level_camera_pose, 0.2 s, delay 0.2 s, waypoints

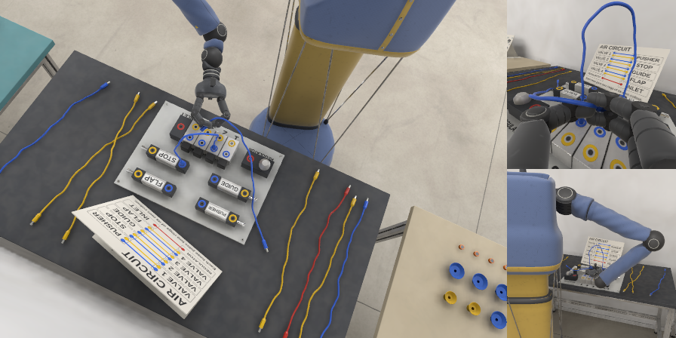R -40 1115 531, 0 16 -99, -100 -6 -1, 0, tips 0 -6 155, 15 2 160, -15 3 156. Base. Camera 1251, 10 94 32, 99 -10 0
R490779383500516401400494499000t500500500i500500500m500500500 B500500500

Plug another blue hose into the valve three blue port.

R497769387497505400401489503000t500511493i500487491m500492496
